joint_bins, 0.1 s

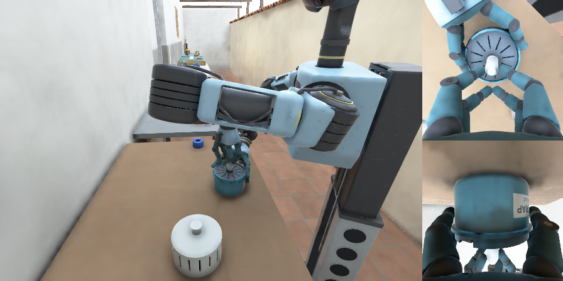R joints 65 54 -114 125 -19 2 -22, 303 22 60, 7 91 -41, -100 8 0, 112, tips 19 -67 130, 19 65 132, -19 67 130, -19 -70 129. L joints 105 30 -109 130 -89 73 -113, 315 54 129, 3 -1 -100, -86 50 -3, 21, tips 20 17 130, 19 -19 131, -19 -8 127, -19 7 127. Torso joints 742. Base. Camera 134 656 525, 33 -83 -45, -93 -37 -1

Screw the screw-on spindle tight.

141 144 119 135 126 137 130 254 128 122 124 128 134 124 128 134 124 128 123 124 132 140 128 132 131 131 129 121 128 135 128 128 119 128 128 118 130 128 138 130 128 128 128 128
